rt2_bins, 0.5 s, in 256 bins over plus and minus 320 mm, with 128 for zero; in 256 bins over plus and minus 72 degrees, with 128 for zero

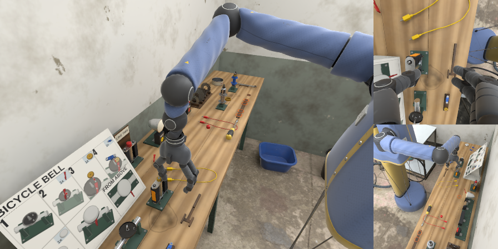R 628 124 129, 0 1 -100, -100 -6 0, 74, tips 0 -47 176, 15 50 178, -15 50 178. Base. Camera 333 610 736, 39 -75 -54, -88 -47 2

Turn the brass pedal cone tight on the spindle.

0 131 135 128 128 128 128 119 128 125 128 128 128 128 128 128 128 128 128 128
